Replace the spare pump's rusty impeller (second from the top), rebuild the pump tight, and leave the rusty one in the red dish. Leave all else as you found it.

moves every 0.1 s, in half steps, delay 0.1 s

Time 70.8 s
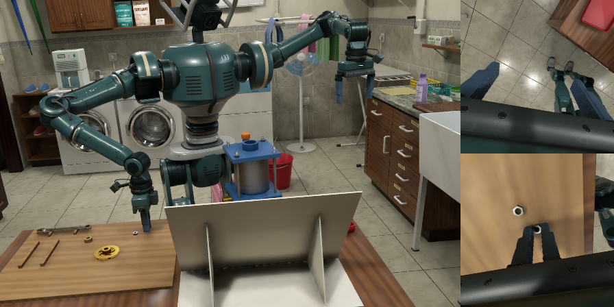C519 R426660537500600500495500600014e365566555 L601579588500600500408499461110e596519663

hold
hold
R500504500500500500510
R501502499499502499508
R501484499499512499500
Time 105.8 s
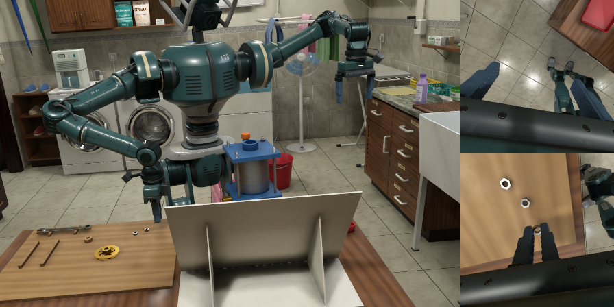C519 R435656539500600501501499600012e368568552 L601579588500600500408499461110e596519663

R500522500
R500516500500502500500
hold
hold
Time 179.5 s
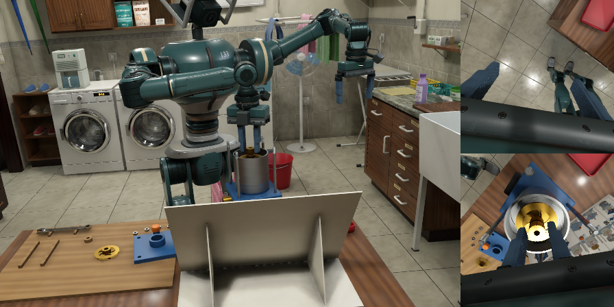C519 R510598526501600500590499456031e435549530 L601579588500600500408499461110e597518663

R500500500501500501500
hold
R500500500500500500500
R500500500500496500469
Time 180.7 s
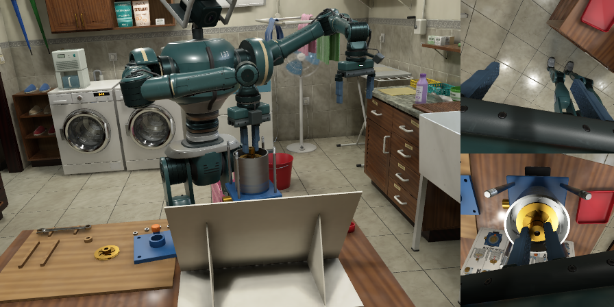C519 R510598526499600500584500554021e436549530 L601579588500600500408499461110e597517663

R499500499500398497500
R499500499500396497500
R499500499499398499500
R499500499500396500500
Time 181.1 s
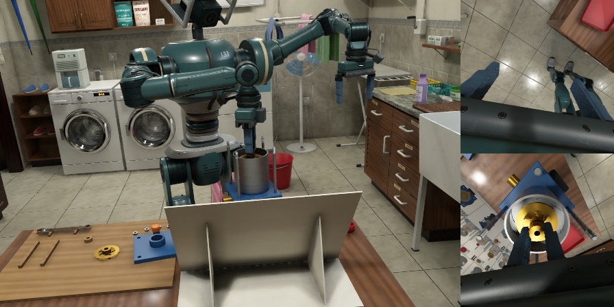C519 R510598527500600500523500597021e436549530 L601579588500600500408499461110e597518663

R499500499500396500500
R499500499499396499500
R497500497499396499500
R497500497500396500500
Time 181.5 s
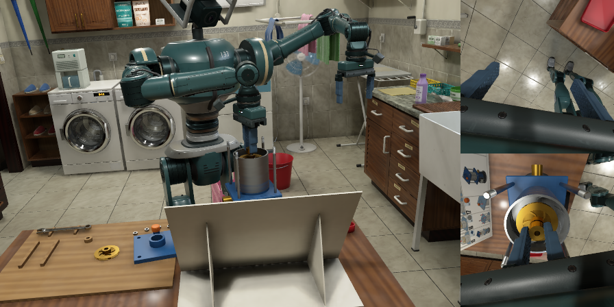C519 R510598527499600500448500585021e436549530 L601579588500600500408499461110e597517663

R497500497500396500500
R499500496499398499500
R499498496499398499500
R499498496499398499500
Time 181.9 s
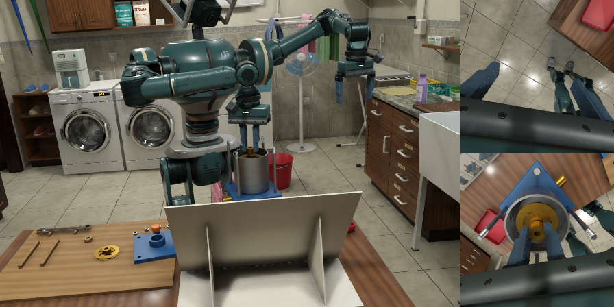C519 R510598527499600500403499524021e436549530 L601579588500600500408499461110e597517663

R500496497500396497500
R500494497500396500500
R500494497499398501500
R500496497499398499500
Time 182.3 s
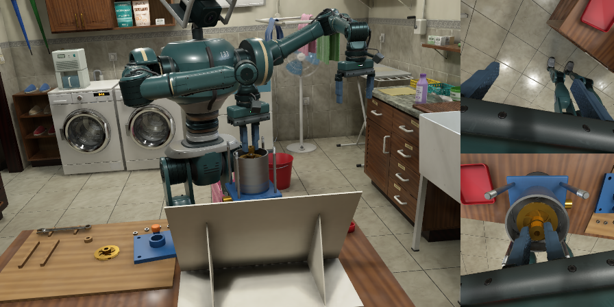C519 R510597527500600500414500449021e435548530 L601579588500600500408499461110e597518663

R500496497499398499500
R500496497499404499500
R501496499500438500500
R501498499500478500500
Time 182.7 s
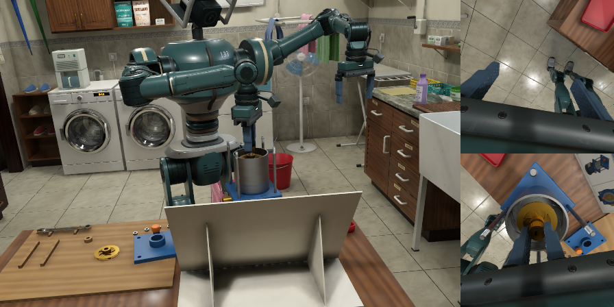C519 R510596526500600500468500405021e435548530 L601579588500600500408499461110e597517663

hold
hold
R500484500499506499500
R497468500500512500500
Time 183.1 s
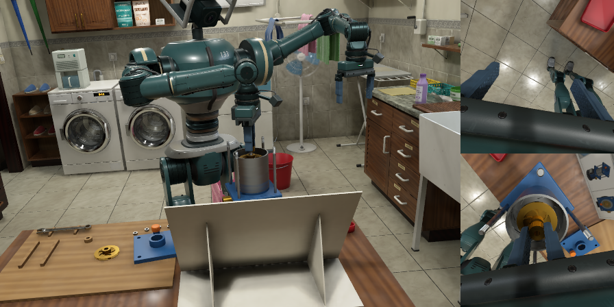C519 R510596526500600500471500404021e435548530 L601579588500600500408500461110e597517663

R483462500500524500500
R466462499500536500500
R439472497500546500500
R412486496501554501500
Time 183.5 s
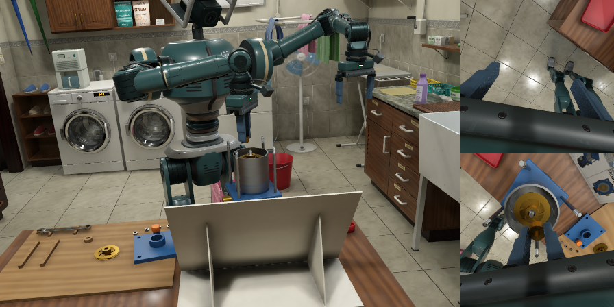C519 R505588526501600500452500412021e432544530 L601579588499600500408499461110e597518663

R397494494501556501500
R390494495501560501500
R391498497501562501500
R393504495500562500500
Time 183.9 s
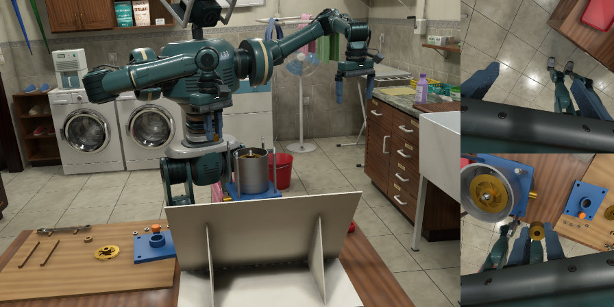C519 R482586525500600500419500442021e411544530 L601579588499600500408499461110e597518663

R395518495500564500500
R398534495501566501500
R408552497501566501500
R418566496501566501500
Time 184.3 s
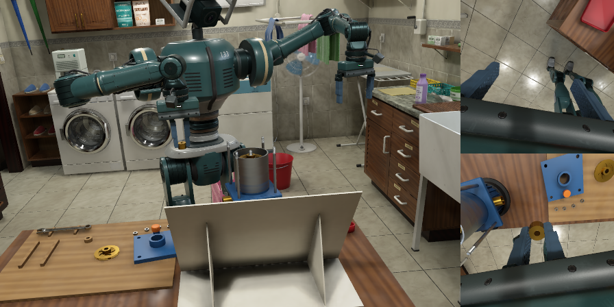C519 R460591524500600500401500486021e389547536 L601579588499600500408499461110e597518663

R424578496501564501500
R428584497500562500500
R431584497500560500500
R432584496500560500500
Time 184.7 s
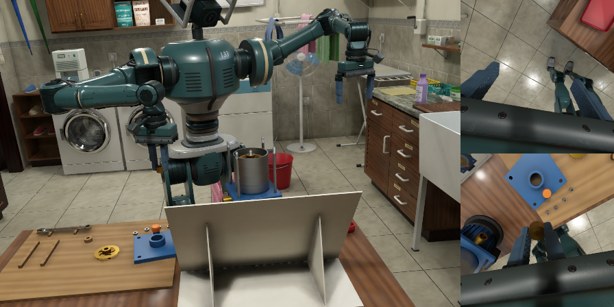C519 R443609524500600500406500534021e374553545 L601579588499600500408499461110e597518663

R432584496500560500500
R432584496500562500500
R432584496500562500500
R434584497500560500500
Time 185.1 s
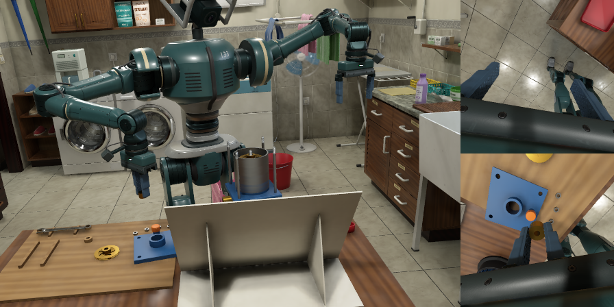C519 R428627523500600501431499573021e364556555 L601579588499600500408499461110e597518663

R434584497499560501500
R434584497499560501500
R443582496499558499500
R455580496499554499500
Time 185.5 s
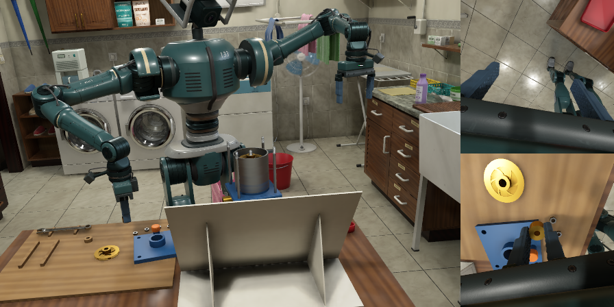C519 R414646523499600500470500595021e359558561 L601579588500600500408499461110e597518663

R476564498500540500500e506508492
R494544500500524500500e510510487
R501524499500512500500e507512493
R500518503e504506496
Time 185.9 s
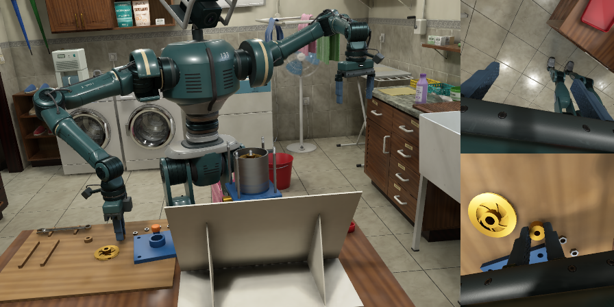C519 R409658523500600500496500600021e360561560 L601579588500600500408500461110e597518663

R500510500
hold
hold
R500500500
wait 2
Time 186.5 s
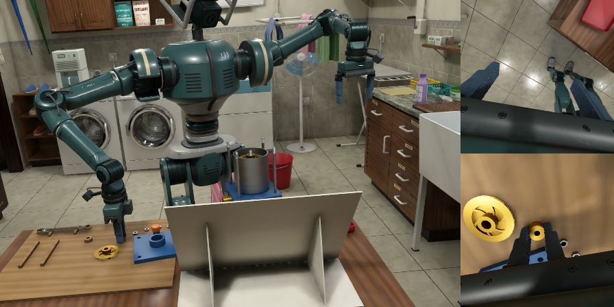C519 R409660523500600500497500600021e361562560 L601579588500600500408500461110e597518663

hold
R500500500500500500515
hold
hold
hold
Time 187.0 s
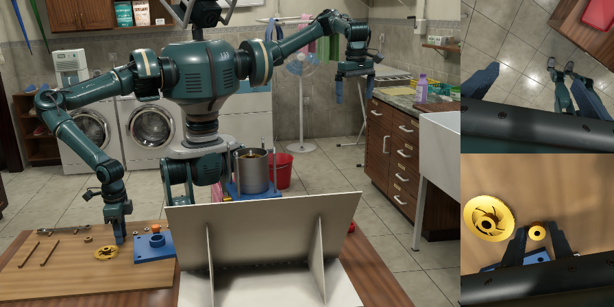C519 R409660523500600500497500600036e361562560 L601579588500600500408499461110e597518663

R501492501
R503470500500498500500
R514444500
R537426501500496500500
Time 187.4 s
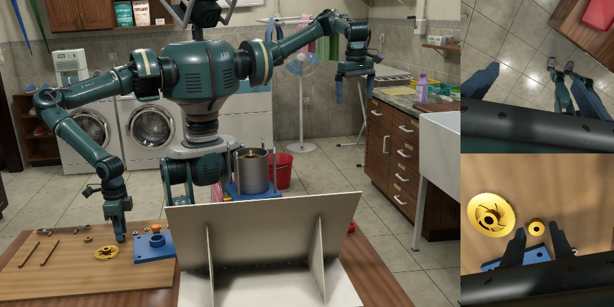C519 R410655523500600500496500600036e360561560 L601579588500600500408500461110e597518663

R555416502500496500500
R564412503500496500500
R565414504500496500500
R565416504500496500500
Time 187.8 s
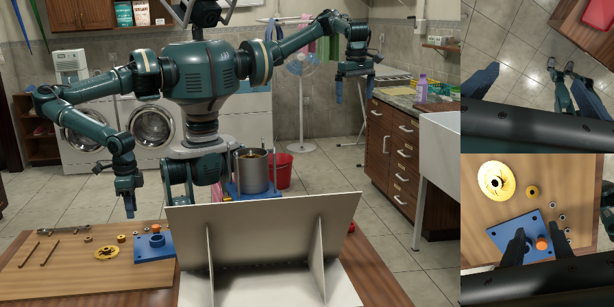C519 R422637523500600500493500600036e360558559 L601579588500600500408500461110e597518663

R566414503500496500500
R566414503501496501500
R566416503501496501500e543484456
R566414503500496500500e546476456
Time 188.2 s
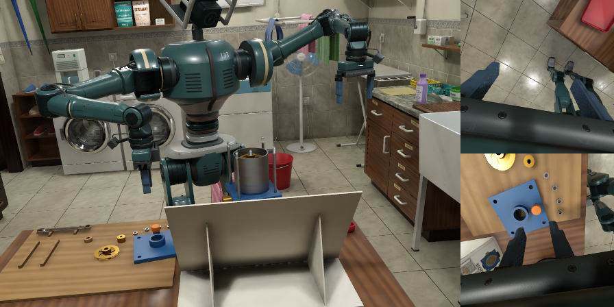C519 R436619524499600500490500600036e366557552 L601579588500600500408500461110e597518663

R565416504500496500500
R566414503500494500500
R569418503
R573426504501496499500
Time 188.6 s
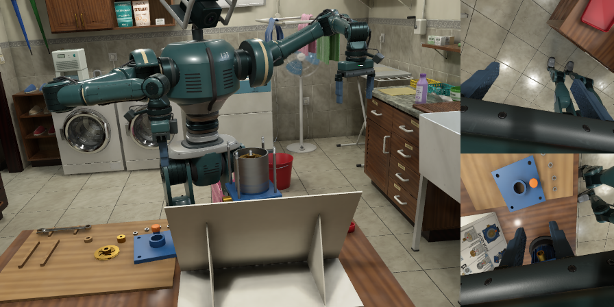C519 R451600524499600500487500599036e377552543 L601579588500600500408500461110e597518663

R583434506501496499500
R593450505500496500500
R602468505500494500500
R605488505
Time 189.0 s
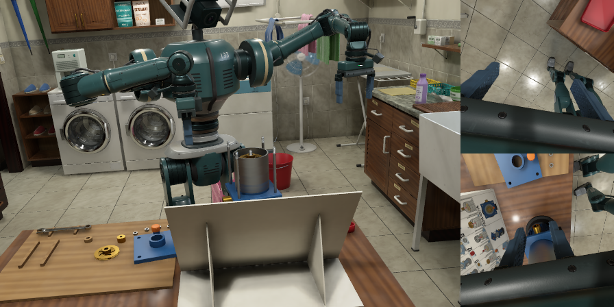C519 R470587525499600500484500599036e394546534 L601579588500600500408500461110e597518663

R609498503500496500500
R609504503500496500500
R605508505500496497500
R595508503500496497500
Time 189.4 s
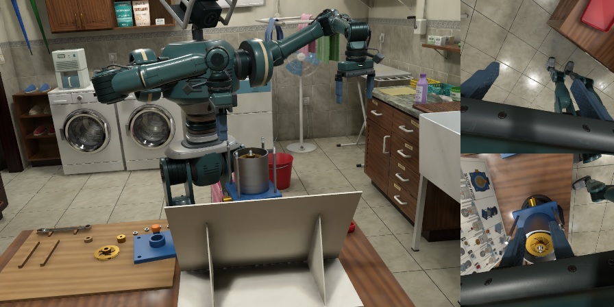C519 R493587526499600501481499598036e418545529 L601579588500600500408500461110e597518663

R581508503
R558512502499498499500
R534514501499498499500
hold
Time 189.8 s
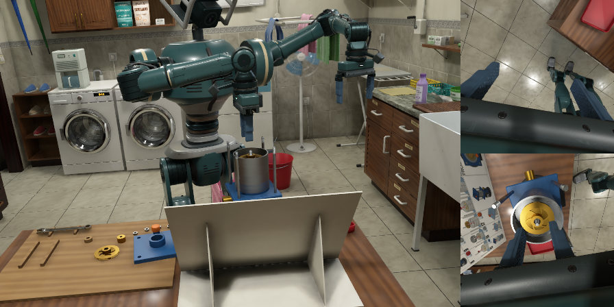C519 R509589527499600500479499598036e434545530 L601579588500600500408500461110e597518663

R503502497
hold
R500500500
R501508501
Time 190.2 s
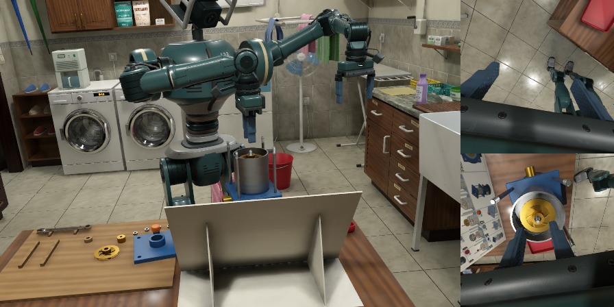C519 R510589526500600500479500598036e436545531 L601579588500600500408500461110e597518663

R501524501
R501540501
R500548500
R500546500
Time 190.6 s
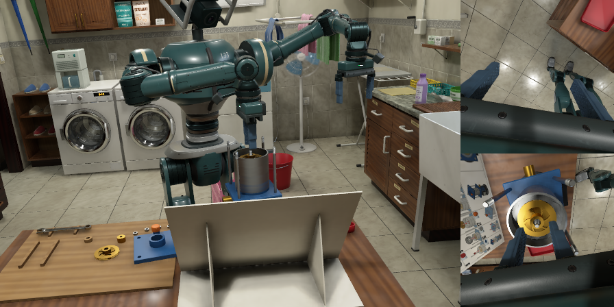C519 R510595527500600500478500598036e436548531 L601579588500600500408499461110e597518663

R500534500
R500522500
hold
hold
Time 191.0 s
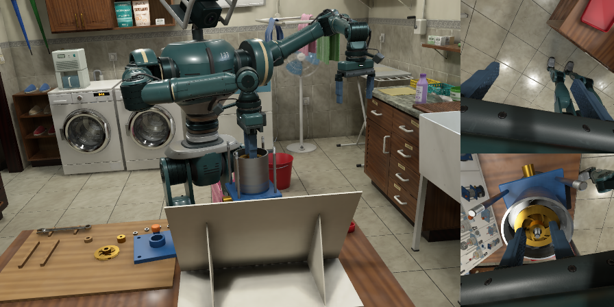C519 R510602527500600500478500598036e436551530 L601579588500600500408499461110e597518663

hold
R500500500500500500464
hold
hold
hold
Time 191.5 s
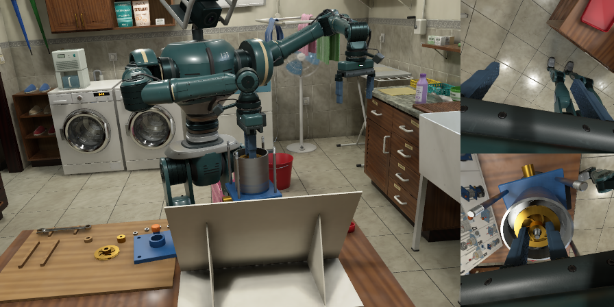C519 R510602527500600500478500598024e435552530 L601579588500600500408499461110e597518663

hold
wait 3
R500488500
R500474500
R500466500
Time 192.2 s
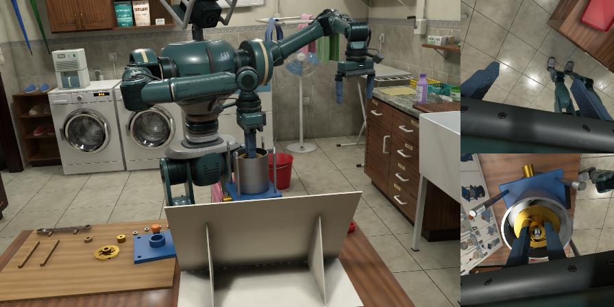C519 R510600527500600500479500598023e435551530 L601579588500600500408500461110e597518663

R500466500
R500462500
R497458500
R484458501
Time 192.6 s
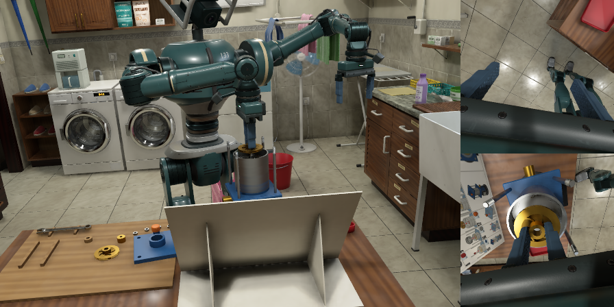C519 R510593527500600500479500598023e436548531 L601579588500600500408500461110e597518663

R469464502
R443476505
R423488507e422490494
R408494508e411498497
